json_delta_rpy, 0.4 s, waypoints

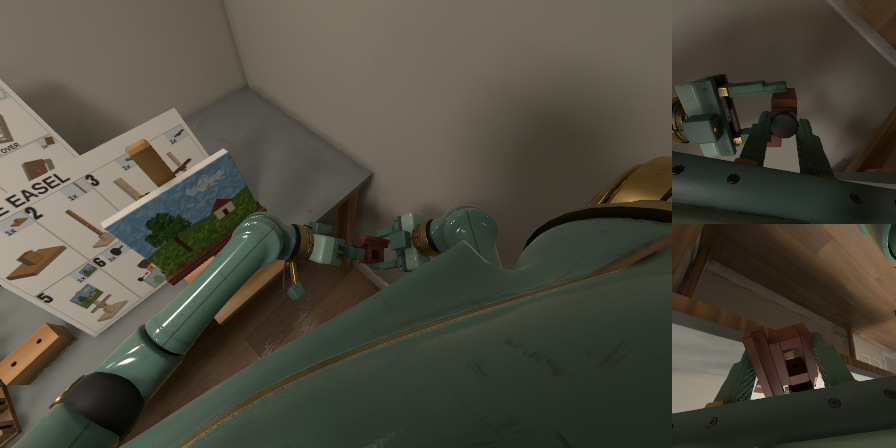R 272 -233 867, 44 49 -75, -86 46 -21, 56. L 284 -179 900, -26 -75 -61, 70 29 -65, 28. Base. Head -30 60. Camera 104 -34 1418, 43 -25 -87, -50 -87 0

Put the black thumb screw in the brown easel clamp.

{"right": {"position": {"x": 0.2, "y": 2.2, "z": 1.7}, "rotation": {"roll": 0.4, "pitch": -0.3, "yaw": 0.4}, "grip": 0.42}, "left": {"position": {"x": 0.2, "y": -1.4, "z": -1.2}, "rotation": {"roll": -1.0, "pitch": -42.3, "yaw": -34.4}, "grip": 0.01}}
